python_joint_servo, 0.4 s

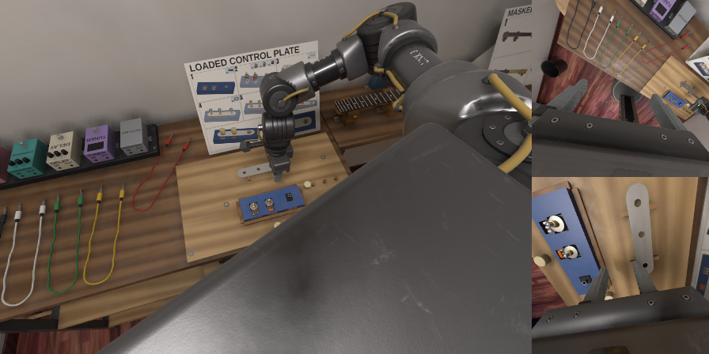R joints 72 44 -107 108 -65 -20 81, 419 -299 71, 0 0 -100, 94 -34 -1, 44. L joints 134 20 -131 82 -74 43 143, 577 261 499, 0 0 -100, 0 -100 0, 110. Torso joints 918. Head -36 60. Camera 104 -39 746, 40 -29 -87, -58 -81 0
right.servo_j([1.263, 0.763, -1.876, 1.877, -1.130, -0.357, 1.415])
right.gripper.move(0.044)
left.servo_j([2.331, 0.350, -2.278, 1.427, -1.299, 0.750, 2.493])
left.gripper.move(0.110)
torso.move(0.918)
head.move(-0.621, 1.051)

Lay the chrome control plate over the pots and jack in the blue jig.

right.servo_j([1.262, 0.699, -1.869, 1.655, -1.086, -0.273, 1.272])
left.servo_j([2.332, 0.349, -2.278, 1.428, -1.300, 0.752, 2.494])
